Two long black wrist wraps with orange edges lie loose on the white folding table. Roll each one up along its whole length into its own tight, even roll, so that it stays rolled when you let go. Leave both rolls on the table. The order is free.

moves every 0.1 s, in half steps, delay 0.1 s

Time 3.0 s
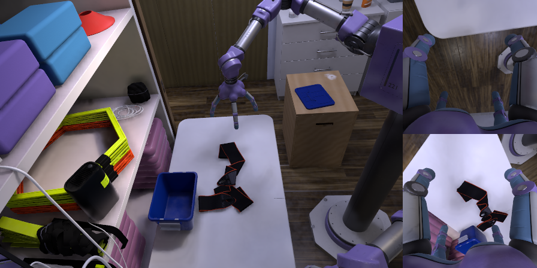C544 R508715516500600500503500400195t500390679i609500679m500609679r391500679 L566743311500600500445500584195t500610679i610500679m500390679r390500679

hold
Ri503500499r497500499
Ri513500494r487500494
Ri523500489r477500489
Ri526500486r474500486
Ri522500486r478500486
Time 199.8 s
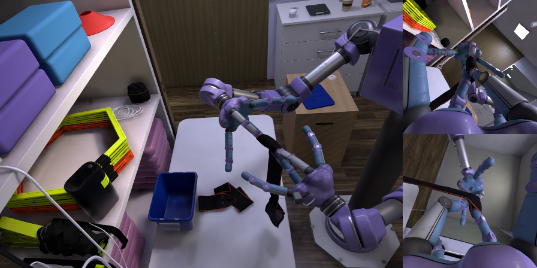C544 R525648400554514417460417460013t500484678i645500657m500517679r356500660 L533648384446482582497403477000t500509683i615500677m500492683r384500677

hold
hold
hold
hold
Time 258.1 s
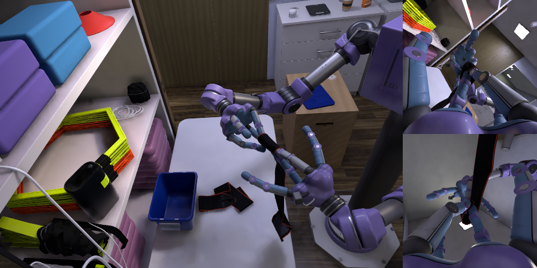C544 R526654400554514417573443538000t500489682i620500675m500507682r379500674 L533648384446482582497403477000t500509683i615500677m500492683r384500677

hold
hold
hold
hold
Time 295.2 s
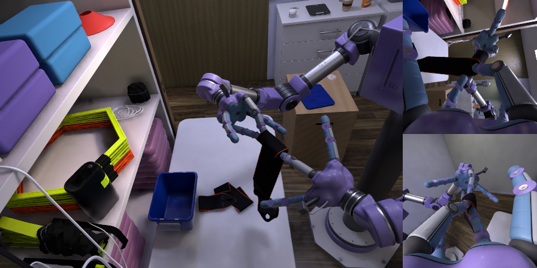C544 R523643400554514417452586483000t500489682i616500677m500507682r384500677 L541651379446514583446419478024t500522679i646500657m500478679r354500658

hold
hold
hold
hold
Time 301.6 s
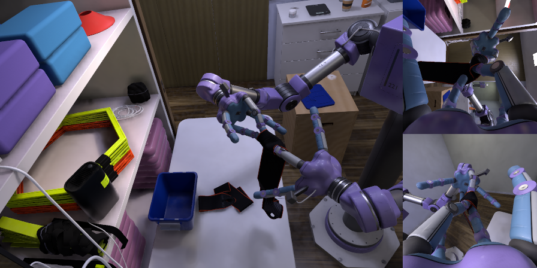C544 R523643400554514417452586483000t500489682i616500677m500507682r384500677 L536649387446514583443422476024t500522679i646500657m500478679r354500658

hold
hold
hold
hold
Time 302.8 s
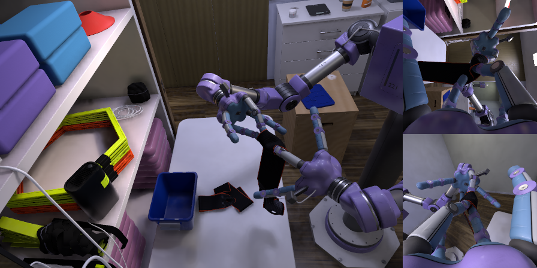C544 R523643400554514417452586483000t500489682i616500677m500507682r384500677 L536649387446514583443422476024t500522679i646500657m500478679r354500658

hold
hold
hold
hold
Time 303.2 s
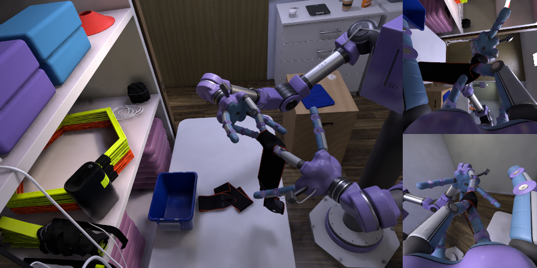C544 R523643400554514417452586483000t500489682i616500677m500507682r384500677 L536649387446514583443422476024t500522679i646500657m500478679r354500658

hold
hold
hold
hold
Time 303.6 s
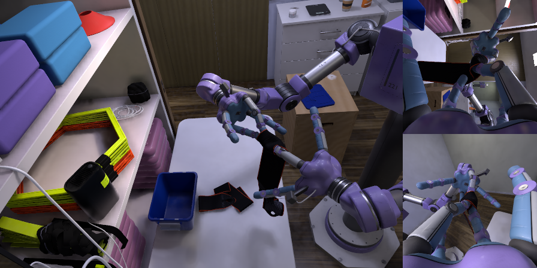C544 R523643400554514417452586483000t500489682i616500677m500507682r384500677 L536649387446514583443422476024t500522679i646500657m500478679r354500658

hold
hold
hold
hold
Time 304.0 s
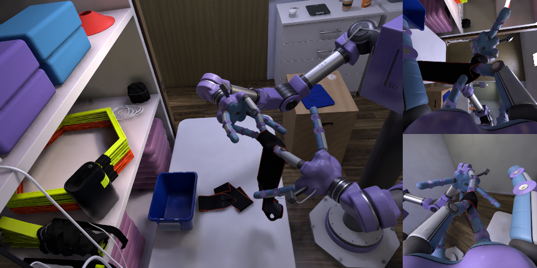C544 R523643400554514417452586483000t500489682i616500677m500507682r384500677 L536649387446514583443422476024t500522679i646500657m500478679r354500658

hold
hold
hold
hold
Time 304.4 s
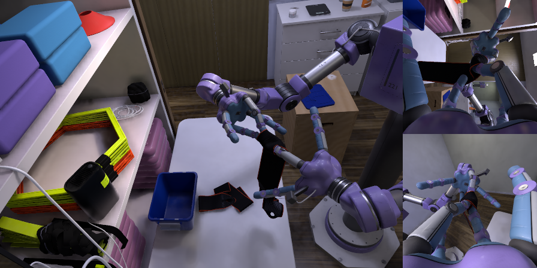C544 R523643400554514417452586483000t500489682i616500677m500507682r384500677 L536649387446514583443422476024t500522679i646500657m500478679r354500658

hold
hold
hold
hold
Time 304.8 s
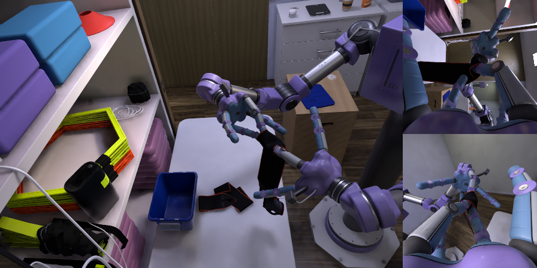C544 R523643400554514417452586483000t500489682i616500677m500507682r384500677 L536649387446514583443422476024t500522679i646500657m500478679r354500658

hold
hold
hold
hold
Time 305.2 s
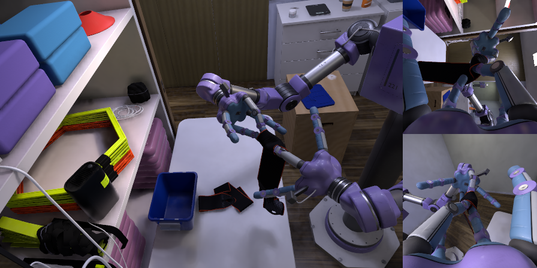C544 R523643400554514417452586483000t500489682i616500677m500507682r384500677 L536649387446514583443422476024t500522679i646500657m500478679r354500658

hold
hold
hold
hold
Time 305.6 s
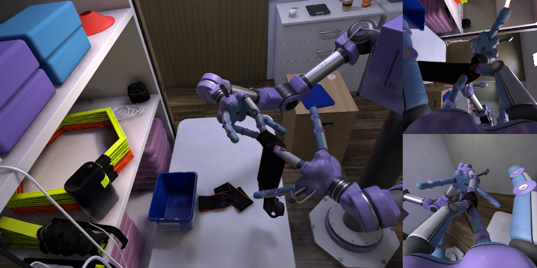C544 R523643400554514417452586483000t500489682i616500677m500507682r384500677 L536649387446514583443422476024t500522679i646500657m500478679r354500658

hold
hold
hold
hold
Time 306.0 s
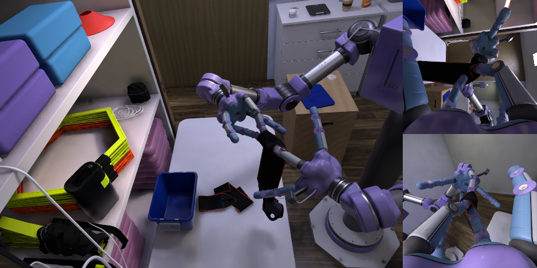C544 R523643400554514417452586483000t500489682i616500677m500507682r384500677 L536649387446514583443422476024t500522679i646500657m500478679r354500658

hold
hold
hold
hold
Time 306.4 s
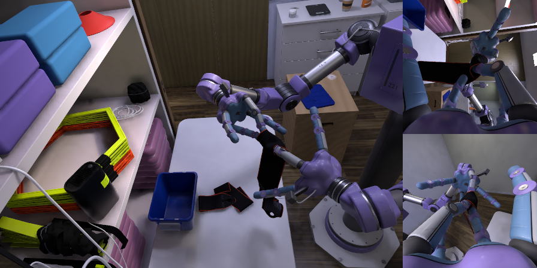C544 R523643400554514417452586483000t500489682i616500677m500507682r384500677 L536649387446514583443422476024t500522679i646500657m500478679r354500658

hold
hold
hold
hold
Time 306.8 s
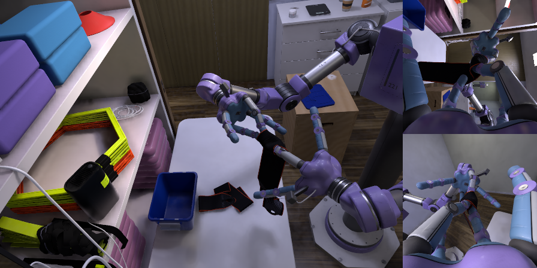C544 R523643400554514417452586483000t500489682i616500677m500507682r384500677 L536649387446514583443422476024t500522679i646500657m500478679r354500658

hold
hold
hold
hold
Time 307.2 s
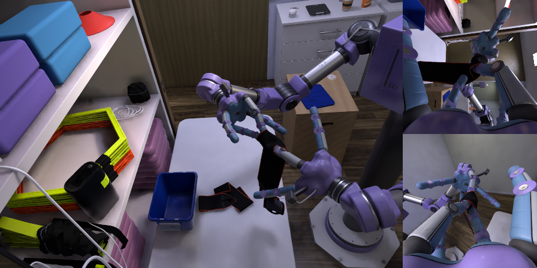C544 R523643400554514417452586483000t500489682i616500677m500507682r384500677 L536649387446514583443422476024t500522679i646500657m500478679r354500658

hold
hold
hold
hold
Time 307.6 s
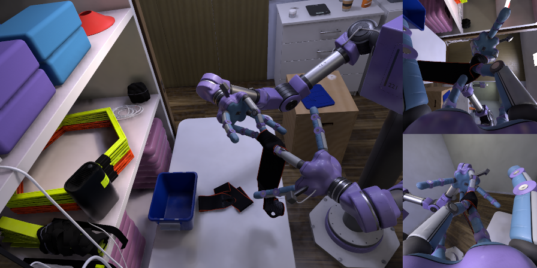C544 R523643400554514417452586483000t500489682i616500677m500507682r384500677 L536649387446514583443422476024t500522679i646500657m500478679r354500658

hold
hold
hold
hold
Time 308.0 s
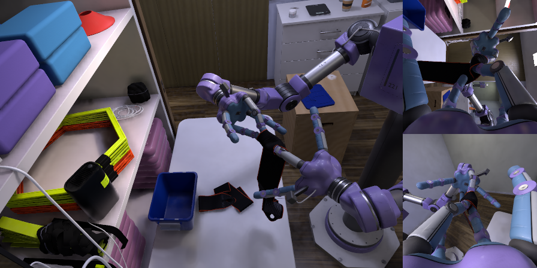C544 R523643400554514417452586483000t500489682i616500677m500507682r384500677 L536649387446514583443422476024t500522679i646500657m500478679r354500658

hold
hold
hold
hold
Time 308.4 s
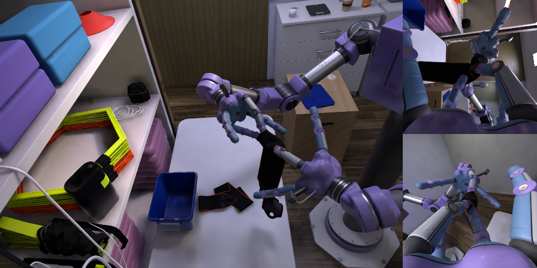C544 R523643400554514417452586483000t500489682i616500677m500507682r384500677 L536649387446514583443422476024t500522679i646500657m500478679r354500658

hold
hold
L504500506498500502500
L509500509496502506500
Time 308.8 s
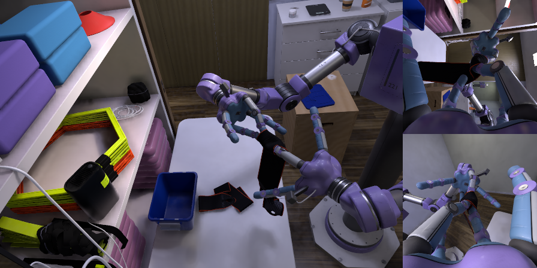C544 R523643400554514417452586483000t500489682i616500677m500507682r384500677 L536649387446514583443422476024t500522679i646500657m500478679r354500658

L513500513495502508500
L517498515494502506500
L519494515496500506500
L517496511496500504500
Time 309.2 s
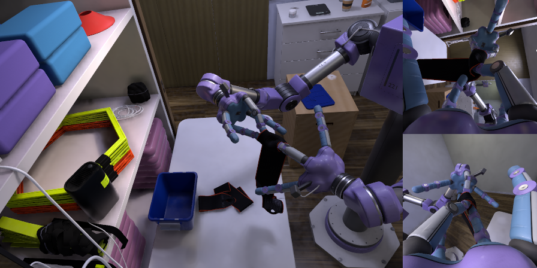C544 R523643400554514417452586483000t500489682i616500677m500507682r384500677 L539649390446514583447418479024t500522679i646500657m500478679r354500658

L511498507498502502500
L506496506
hold
hold
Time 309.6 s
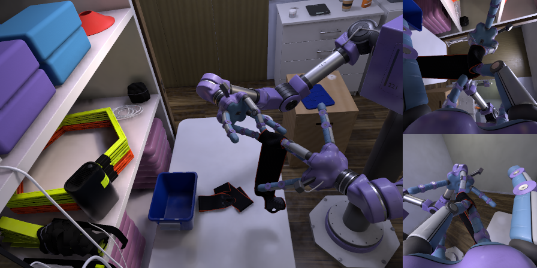C544 R523643400554514417452586483000t500489682i616500677m500507682r384500677 L541648391446514583448417480024t500522679i646500657m500478679r354500658

hold
hold
L502500500
hold
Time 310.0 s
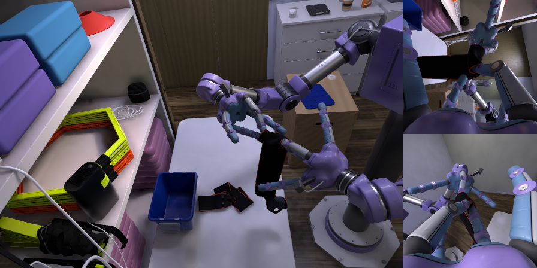C544 R523643400554514417452586483000t500489682i616500677m500507682r384500677 L541648391446514583448417480024t500522679i646500657m500478679r354500658

L500500500
hold
hold
hold
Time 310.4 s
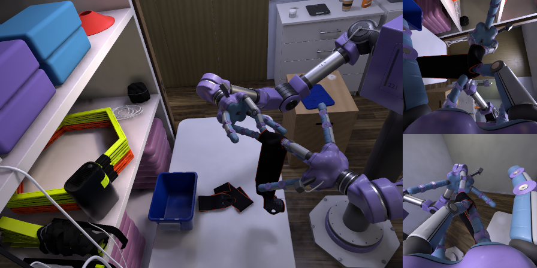C544 R523643400554514417452586483000t500489682i616500677m500507682r384500677 L542648391446514583448417480024t500522679i646500657m500478679r354500658

hold
hold
hold
hold
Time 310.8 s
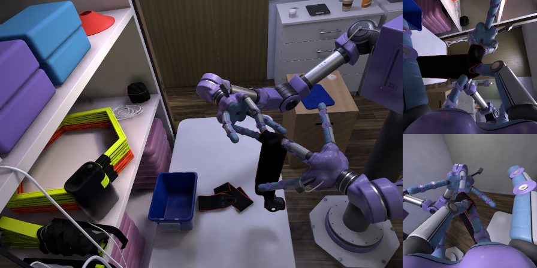C544 R523643400554514417452586483000t500489682i616500677m500507682r384500677 L542648391446514583448417480024t500522679i646500657m500478679r354500658

hold
hold
hold
hold
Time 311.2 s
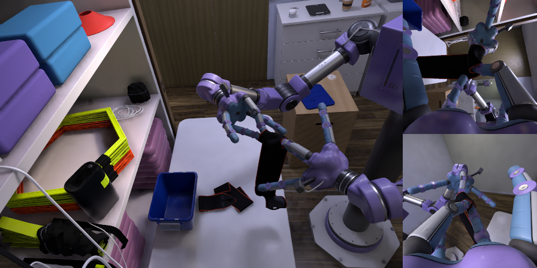C544 R523643400554514417452586483000t500489682i616500677m500507682r384500677 L542648391446514583448417480024t500522679i646500657m500478679r354500658

hold
hold
hold
hold
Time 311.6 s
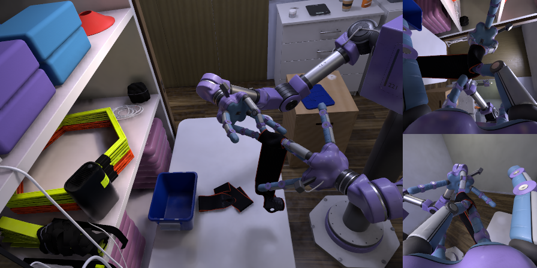C544 R523643400554514417452586483000t500489682i616500677m500507682r384500677 L542648391446514583448417480024t500522679i646500657m500478679r354500658

hold
hold
hold
hold
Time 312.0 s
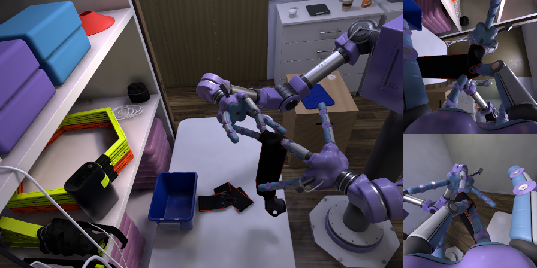C544 R523643400554514417452586483000t500489682i616500677m500507682r384500677 L542648391446514583448417480024t500522679i646500657m500478679r354500658

hold
hold
hold
hold
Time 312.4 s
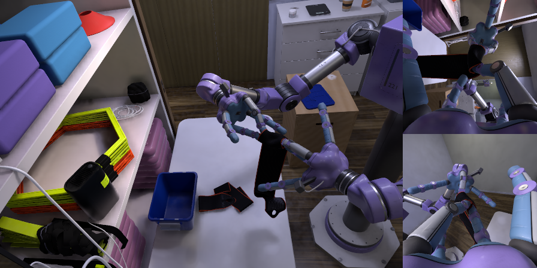C544 R523643400554514417452586483000t500489682i616500677m500507682r384500677 L542648391446514583448417480024t500522679i646500657m500478679r354500658

hold
hold
hold
hold
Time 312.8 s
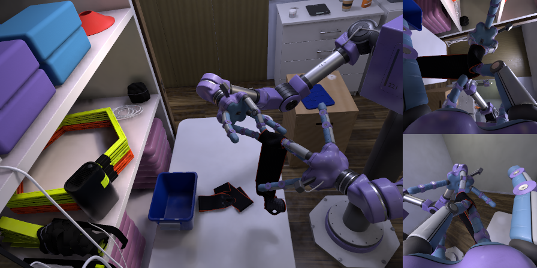C544 R523643400554514417452586483000t500489682i616500677m500507682r384500677 L542648391446514583448417480024t500522679i646500657m500478679r354500658

hold
hold
hold
hold
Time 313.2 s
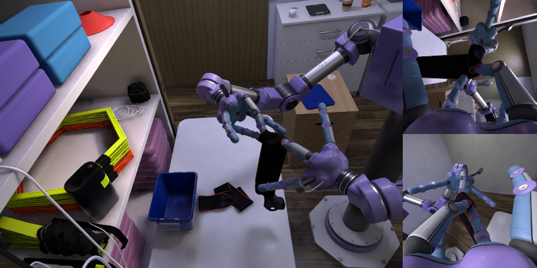C544 R523643400554514417452586483000t500489682i616500677m500507682r384500677 L542648391446514583448417480024t500522679i646500657m500478679r354500658

hold
hold
hold
hold
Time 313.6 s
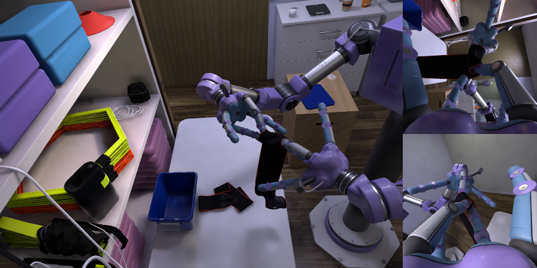C544 R523643400554514417452586483000t500489682i616500677m500507682r384500677 L542648391446514583448417480024t500522679i646500657m500478679r354500658

hold
hold
hold
hold
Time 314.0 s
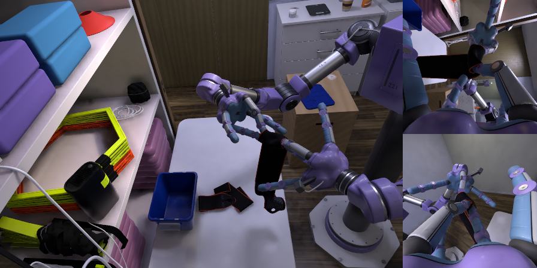C544 R523643400554514417452586483000t500489682i616500677m500507682r384500677 L542648391446514583448417480024t500522679i646500657m500478679r354500658

hold
hold
hold
hold
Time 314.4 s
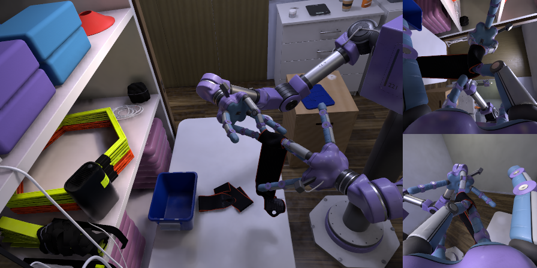C544 R523643400554514417452586483000t500489682i616500677m500507682r384500677 L542648391446514583448417480024t500522679i646500657m500478679r354500658

hold
hold
hold
hold
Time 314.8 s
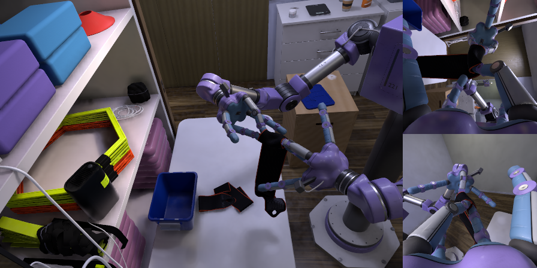C544 R523643400554514417452586483000t500489682i616500677m500507682r384500677 L542648391446514583448417480024t500522679i646500657m500478679r354500658

hold
hold
hold
hold
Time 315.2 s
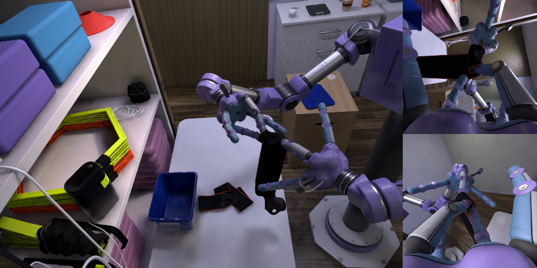C544 R523643400554514417452586483000t500489682i616500677m500507682r384500677 L542648391446514583448417480024t500522679i646500657m500478679r354500658

hold
hold
hold
hold
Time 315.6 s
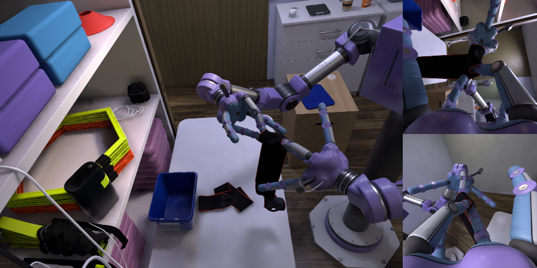C544 R523643400554514417452586483000t500489682i616500677m500507682r384500677 L542648391446514583448417480024t500522679i646500657m500478679r354500658

hold
hold
hold
hold
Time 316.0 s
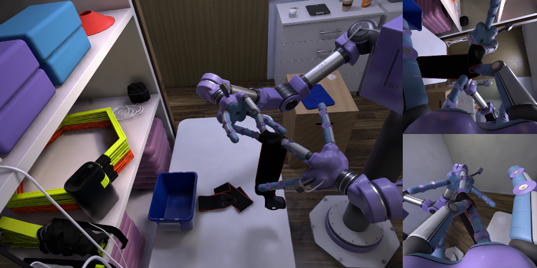C544 R523643400554514417452586483000t500489682i616500677m500507682r384500677 L542648391446514583448417480024t500522679i646500657m500478679r354500658

hold
hold
hold
hold
